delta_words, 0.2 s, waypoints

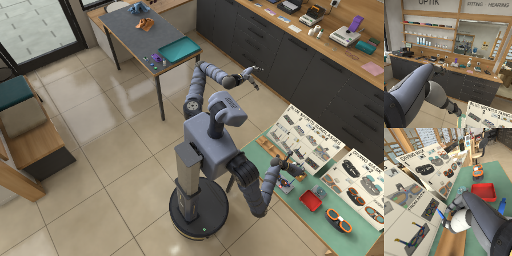R 732 1430 656, 64 57 52, 64 0 -77, 8, tips 15 31 124, 15 63 126, 7 44 74, -10 40 66, -21 39 60. L 396 969 985, 82 57 1, -24 36 -90, 96, tips 15 12 123, 21 -106 124, 4 -106 125, -13 -107 122, -28 -104 102. Base. Camera 2372, 1 83 55, 100 -1 0

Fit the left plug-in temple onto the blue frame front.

R right 1 down 3 away 1 open 1t500499501i500500500m500500500r500500500l500500500 L right 0
